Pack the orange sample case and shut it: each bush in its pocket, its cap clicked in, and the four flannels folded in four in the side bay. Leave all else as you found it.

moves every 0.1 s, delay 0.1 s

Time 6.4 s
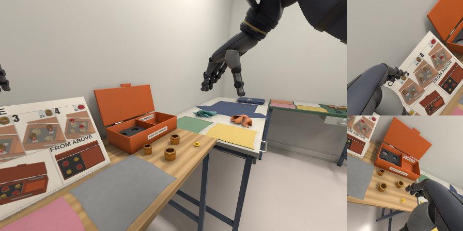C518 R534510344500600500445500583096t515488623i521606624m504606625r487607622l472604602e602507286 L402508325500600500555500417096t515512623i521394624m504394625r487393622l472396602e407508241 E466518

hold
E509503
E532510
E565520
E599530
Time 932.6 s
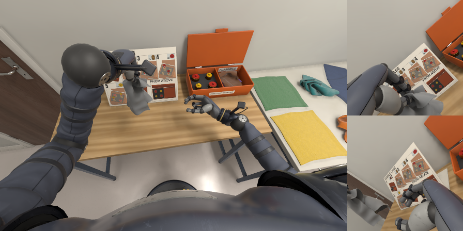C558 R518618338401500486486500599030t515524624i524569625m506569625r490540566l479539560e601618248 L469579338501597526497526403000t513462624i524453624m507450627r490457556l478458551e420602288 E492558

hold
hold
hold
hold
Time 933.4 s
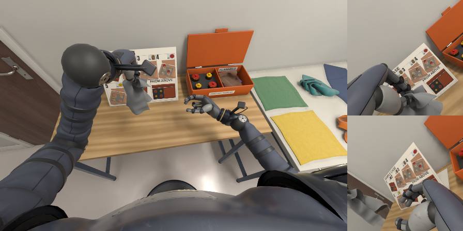C558 R518618338401500486486500599030t515524624i524569625m506569625r490540566l479539560e601618248 L469579338501597526497526403000t513462624i524453624m507450627r490457556l478458551e420602288 E492558

hold
hold
hold
hold
hold
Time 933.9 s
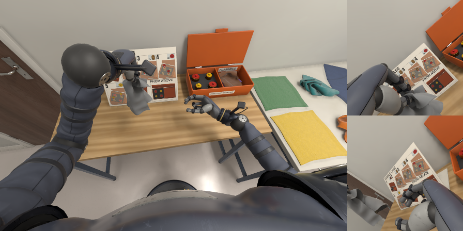C558 R518618338401500486486500599030t515524624i524569625m506569625r490540566l479539560e601618248 L469579338501597526497526403000t513462624i524453624m507450627r490457556l478458551e420602288 E492558

hold
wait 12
R492500500499500499500t500502500
R483499499498499499500t501509498i499497499m500496499r500500499l500500499
R475498499497499498500t500502500i500498500m500498500r499500500l499500500e505496515
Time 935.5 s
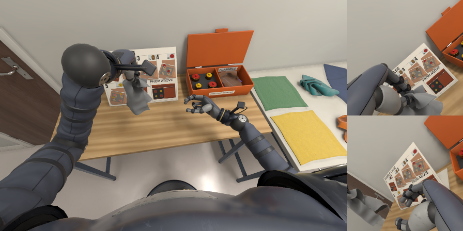C558 R515618338401500486486501599029t515525624i524569625m506569625r490540566l479539560e601618249 L469579338501597526497526403000t513462624i524453624m507450627r490457556l478458551e420602288 E492558

R470498499496499498500t501508498i500497499m500496499r500500499l500500499
R466498499495498497500t500497501i500500501m500501501r500500501l500500501
R464498498495498497500
R464498498495498497500i500501501
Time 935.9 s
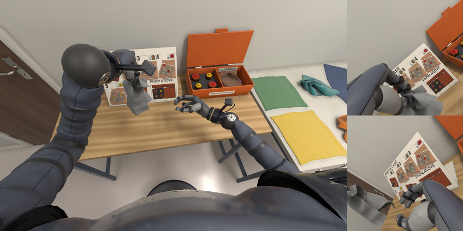C558 R502618337402503483483508598022t515530624i524567625m506566625r490540566l479539559e602616260 L469579338501597526497526403000t513462624i524453624m507450627r490457556l478458551e420602288 E492558

R464498498495498498500
R468498498495499498500t500499500
R472499498496499498500
R478499498e487505511
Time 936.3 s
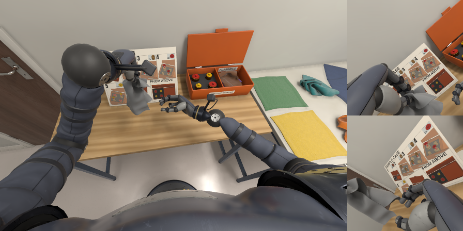C558 R488617336402504480481515597026t515527624i524568626m506567626r490540566l478539560e601614272 L469579338501597526497526403000t513462624i523453624m507450627r490457556l478458551e420602288 E492558

R482500498498500499500e484510502
R484500498499500499500
R484500498
R484501498
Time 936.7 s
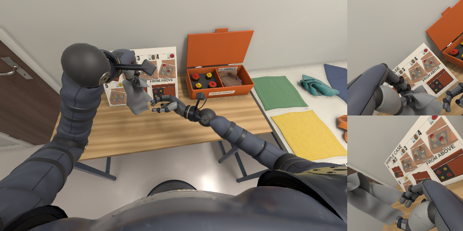C558 R480617335402505480481517597026t515527624i524568626m506567626r490540566l478539560e594618272 L469579338501597526497526403000t513462624i523453624m507450627r490457556l478458551e420602288 E492558

R485501497
R485501497
R487500498
R492500499
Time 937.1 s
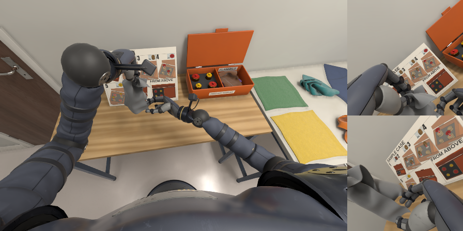C558 R473617334402505480481517597026t515527624i524568626m506567626r490540566l478539560e587621271 L469579338501597526497526403000t513462624i523453624m507450627r490457556l478458551e420602288 E492558

hold
hold
hold
hold
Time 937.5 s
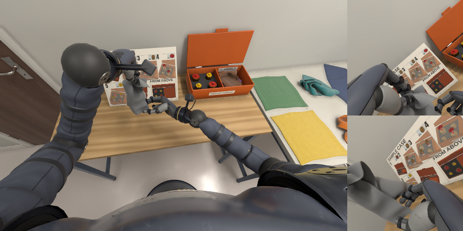C558 R472617334402505480481517597026t515527624i524568626m506567626r490540566l478539560e586622271 L469579338501597526497526403000t513462624i523453624m507450627r490457556l478458551e420602288 E492558

hold
hold
hold
hold
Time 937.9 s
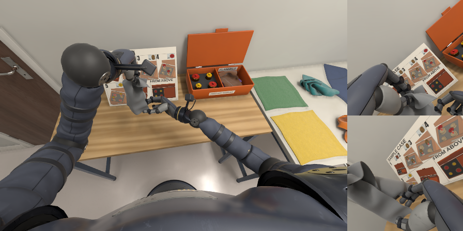C558 R472617334402505480481517597026t515527624i524568626m506567626r490540566l478539560e586622271 L469579338501597526497526403000t513462624i523453624m507450627r490457556l478458551e420602288 E492558

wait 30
Rt500505500i500494500m500494500
hold
Rt500505500i500494500m500494500
Rt500504500i500494500m500494500
Rt500504500i500494500m500494500
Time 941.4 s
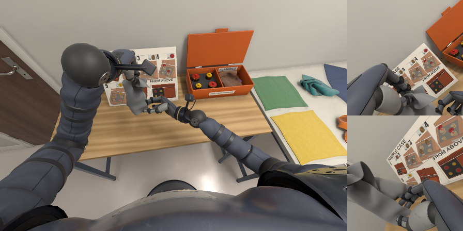C558 R472617334402505480481517597015t515532624i524561626m506561626r490540566l478539560e586622271 L469579338501597526497526403000t513462624i523453624m507450627r490457556l478458551e420602288 E492558

Rt500504500i500494500m500494500
Rt500504500i500494500m500494500
Rt500505500i500494500m500494500
Rt500505500i500493499m500494499
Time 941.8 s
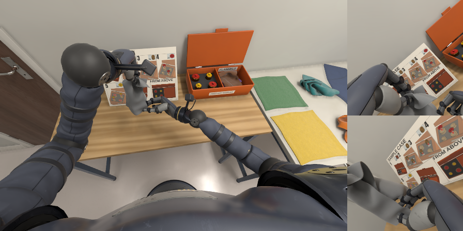C558 R472617334402505480481517597003t515536624i524554626m506554626r490540566l478539560e586622271 L469579338501597526497526403000t513462624i523453624m507450627r490457556l478458551e420602288 E492558

Rt500505500i500493498m500494499
Rt500505500
Rt500507499
Rt501519493i497492497m499492495r500500498l501500498
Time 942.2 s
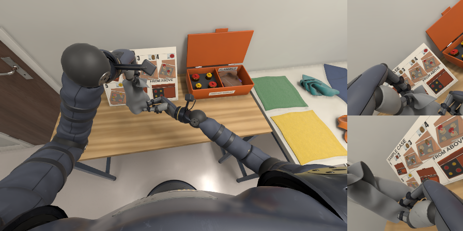C558 R472617334402505480481517597000t515538626i525550625m506550626r490540566l478539560e586622271 L469579338501597526497526403000t513462624i523453624m507450627r490457556l478458551e420602288 E492558

Rt504534483i494484493m498484490r500500497l501500497
Rt506544473i491478489m497478485
Rt506542474r500500497l501500497
Rr500500497
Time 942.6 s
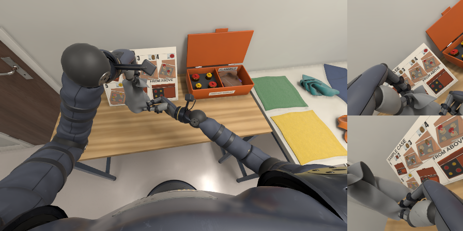C558 R472617334402505480481517597000t515542624i524548625m506548625r490540564l479539557e586622271 L469579338501597526497526403000t513462624i523453624m507450627r490457556l478458551e420602288 E492558

Rl501500497
Rt506541475m497480487r500500497
Rl500500498
Rr500501497l500500498
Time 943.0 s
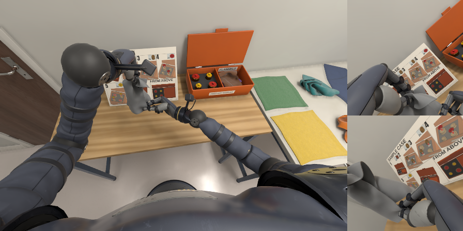C558 R472617334402505480481517597000t515542624i525548625m506548625r490540560l480539554e586622271 L469579338501597526497526403000t513462624i523453624m507450627r490457556l478458551e420602288 E492558

hold
Rr500501498l500501498
hold
Rr499501498
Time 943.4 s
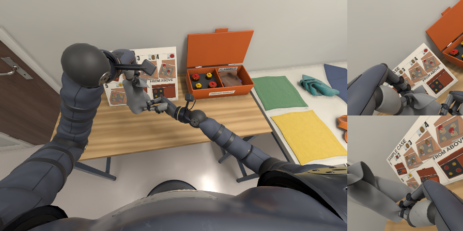C558 R472617334402505480481517597000t515542624i525548625m506548625r490541558l479540552e586622271 L469579338501597526497526403000t513462624i523453624m507450627r490457556l478458551e420602288 E492558

Rl500501499
Rr499501499
Rr500502499l500501500
Rl500501500
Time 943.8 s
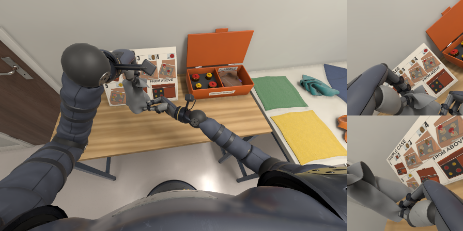C558 R472617334402505480481517597000t515542624i525548625m506548625r490542556l478541551e586622271 L469579338501597526497526403000t513462624i523453624m507450627r490457556l478458551e420602288 E492558

hold
hold
hold
R503496501502500497500 L496500499500499497500
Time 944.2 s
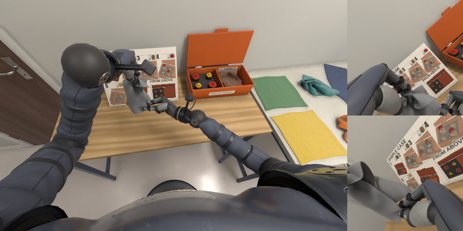C558 R472617334402505480481517597000t515542624i525548625m506548625r490543556l478542551e586622271 L469579338501597526497526403000t513462624i523453624m507450627r490457556l478458551e420602288 E492558

R507491502504500493500 L493500499500499494500
R510486503506500489500 L489500498501498491500
R512484504508501487500 L487500498501497489500
R513482505508501486500 L486500498501497488500
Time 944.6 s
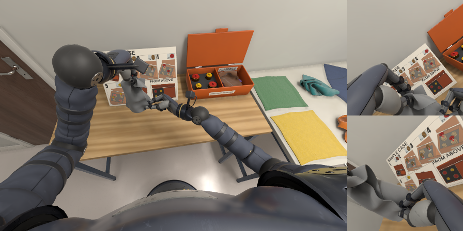C558 R475613335403518481483513598000t515542624i525548625m506548625r490543556l478542551e586621271 L466579338510596527502527404000t513462624i523453624m507450627r490457556l478458551e419606284 E492558

R513482504508500486500t506541475 L487500498501497488500
R512482504508500486500 L487501498500497488500
R510481504507500485500 L487502498500497488500
R507480504506500485500 L487502498500497488500
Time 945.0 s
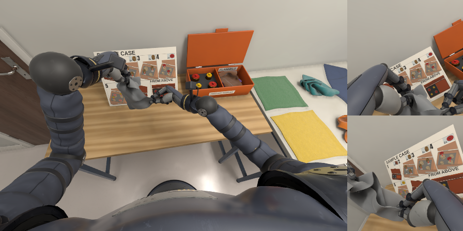C558 R481607337409539485486505599000t515542624i525548625m506548625r490543556l478542551e588618277 L461579337526592528511526404000t513462624i523453624m507450627r490457556l478458551e417611276 E492558

R505480503506500484500 L487503498500498489500
R502480502505500484500 L488503499500498489500
R500480503503500484500 L488504499500498489500
R499480503502499484500 L489505498499498489500
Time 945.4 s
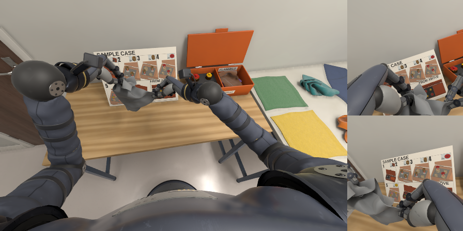C558 R483599339421560489487500599000t515543624i525548625m506548625r490543556l478542551e585613289 L456580337540587529518523404000t513462624i523453624m507450627r490457556l478458551e418616269 E492558

R498480502502499483500 L489505498499498489500
R497480502502500483500 L490505499499498489500
R497480502502500484500 L490505499499498489500
R498483502502500487500 L491504499499498491500
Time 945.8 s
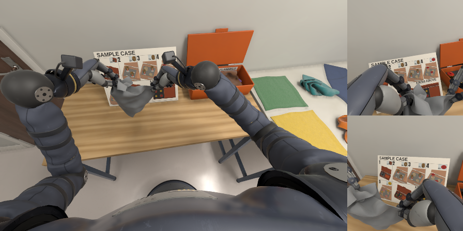C558 R483591340437577491487500599000t515543624i525548625m506548625r490543556l478542551e577603304 L452582336553580529524519405000t513462624i523453624m507450627r490457556l478458551e420620263 E492558

R499487502502500489500 L493503499500499493500
R500493501
R500497500500499498500 L499500499
hold
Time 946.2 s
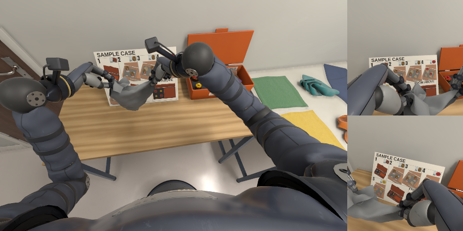C558 R483587341447585493487500599000t515543624i525548625m506548625r490543556l478542551e574598310 L450583336559575529527516405000t513462624i523453624m507450627r490457556l478458551e421622260 E492558

L500500500
Lt508460478i494517491
R500499500 Lt506472487i497508496m498513490r500501502l501501501
R500498500 Lt503497498i501490501m500493498r500501504l501503503
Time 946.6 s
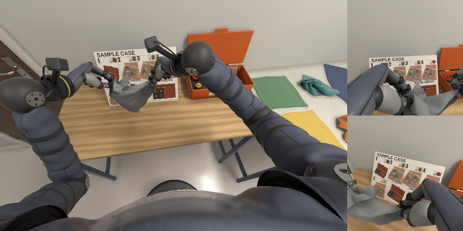C558 R483587340447585492486500599000t515543624i525548625m506548625r490543556l478542551e574598310 L450583336559575529527516405000t513462624i524453624m507450627r490457556l478458551e421622260 E492558

R500496500 Lt502515501i502479502m500481500r500502508l501502507
R500496500 Lt502519501i500477501m499480499r500501505
R500496500 Lt501520502i499481500m499482499l500500504
R500497500 Lt500508500i499492499m499493499r500500502l500500502
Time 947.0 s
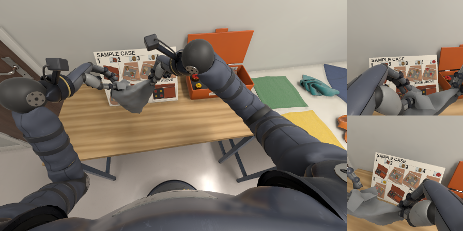C558 R483586341447585492486500599000t515543624i525548625m506548625r490543556l478542551e573597311 L450583336559575529527516405028t515475624i524432626m507431626r490459563l479461558e421622260 E492558

R500496499 L498497499
R500496499 L496494497t500499500m500501500r500500502l500500501
R500496500 L495493497
R500496500 L494493497r500501501
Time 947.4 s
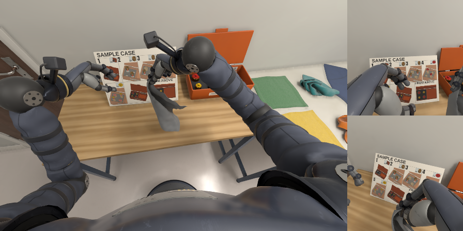C558 R483584340447585492486500599000t515543624i525548625m506548625r490543556l478542551e573597311 L449581335559575529527516405037t515479624i524427625m506427625r490459565l479461559e419621261 E492558

R500496500 L494492497r500501501
R500497500 L495493497
R500498500 L497496498
hold
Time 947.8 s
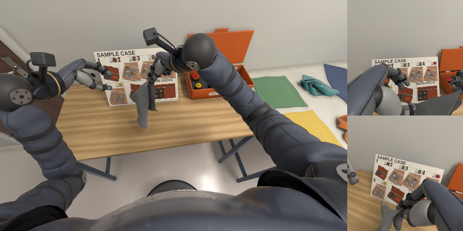C558 R483583341447585492486500599000t515543624i525548625m506548625r490543556l478542551e572596312 L447579334559575529527516405036t515479625i524427625m506427625r490460566l478461559e418619263 E492558

hold
hold
hold
hold
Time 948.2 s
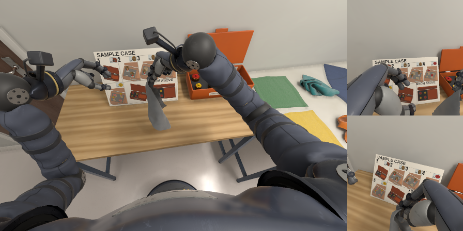C558 R483583341447585492486500599000t515543624i525548625m506548625r490543556l478542551e572596312 L446578334559575529527516405036t515479625i524427625m506427625r490460566l478461559e418619263 E492558

hold
hold
hold
hold
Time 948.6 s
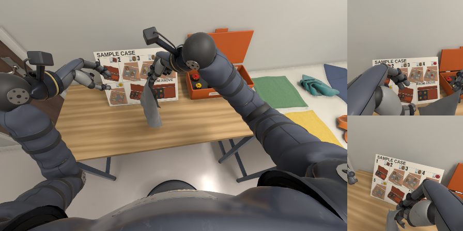C558 R483583341447585492486500599000t515543624i525548625m506548625r490543556l478542551e572596312 L446578334559575529527516405036t515479625i524427625m506427625r490460566l478461559e418619263 E492558

hold
hold
hold
hold
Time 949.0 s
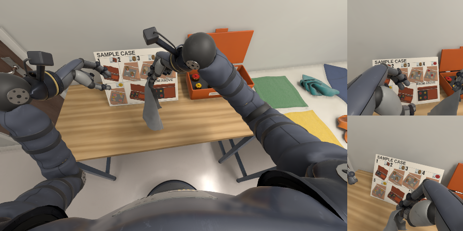C558 R483583341447585492486500599000t515543624i525548625m506548625r490543556l478542551e572596312 L446578334559575529527516405036t515479625i524427625m506427625r490460566l478461559e418619263 E492558

hold
hold
hold
hold
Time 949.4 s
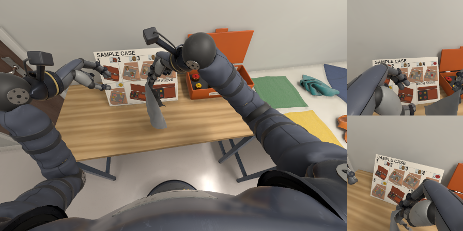C558 R483583341447585492486500599000t515543624i525548625m506548625r490543556l478542551e572596312 L446578334559575529527516405036t515479625i524427625m506427625r490460566l478461559e418619263 E492558

hold
hold
hold
hold
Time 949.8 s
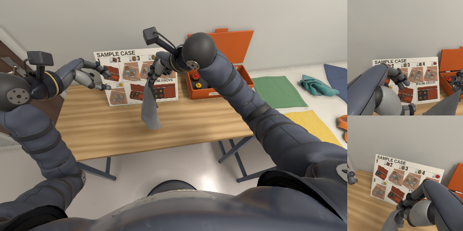C558 R483583341447585492486500599000t515543624i525548625m506548625r490543556l478542551e572596312 L446578334559575529527516405036t515479625i524427625m506427625r490460566l478461559e418619263 E492558

hold
hold
hold
hold
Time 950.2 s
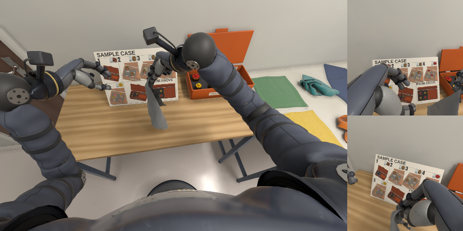C558 R483583341447585492486500599000t515543624i525548625m506548625r490543556l478542551e572596312 L446578334559575529527516405036t515479625i524427625m506427625r490460566l478461559e418619263 E492558

hold
hold
hold
hold
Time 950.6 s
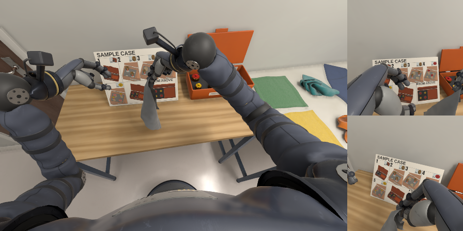C558 R483583341447585492486500599000t515543624i525548625m506548625r490543556l478542551e572596312 L446578334559575529527516405036t515479625i524427625m506427625r490460566l478461559e418619263 E492558

hold
hold
hold
hold
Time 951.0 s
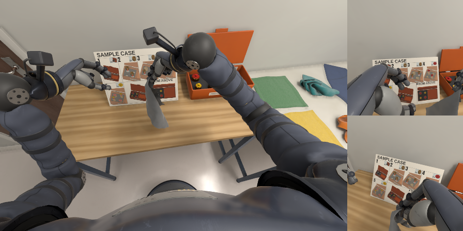C558 R483583341447585492486500599000t515543624i525548625m506548625r490543556l478542551e572596312 L446578334559575529527516405036t515479625i524427625m506427625r490460566l478461559e418619263 E492558

hold
hold
hold
hold
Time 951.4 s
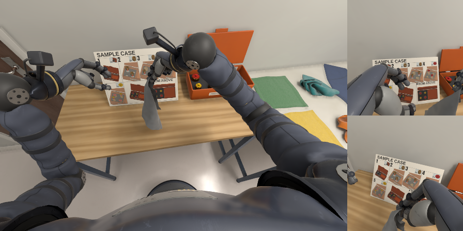C558 R483583341447585492486500599000t515543624i525548625m506548625r490543556l478542551e572596312 L446578334559575529527516405036t515479625i524427625m506427625r490460566l478461559e418619263 E492558

hold
hold
hold
hold
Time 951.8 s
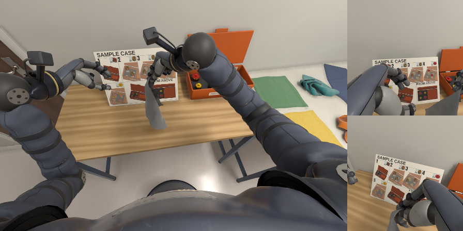C558 R483583341447585492486500599000t515543624i525548625m506548625r490543556l478542551e572596312 L446578334559575529527516405036t515479625i524427625m506427625r490460566l478461559e418619263 E492558

hold
hold
hold
hold
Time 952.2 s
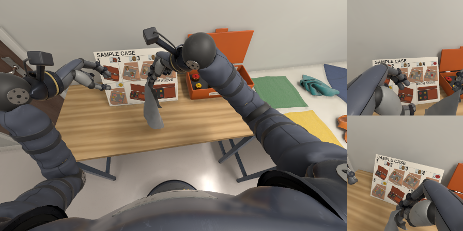C558 R483583341447585492486500599000t515543624i525548625m506548625r490543556l478542551e572596312 L446578334559575529527516405036t515479625i524427625m506427625r490460566l478461559e418619263 E492558

hold
hold
hold
hold
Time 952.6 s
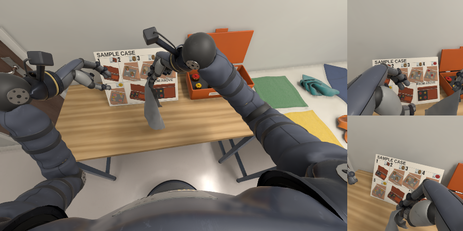C558 R483583341447585492486500599000t515543624i525548625m506548625r490543556l478542551e572596312 L446578334559575529527516405036t515479625i524427625m506427625r490460566l478461559e418619263 E492558

hold
hold
hold
hold
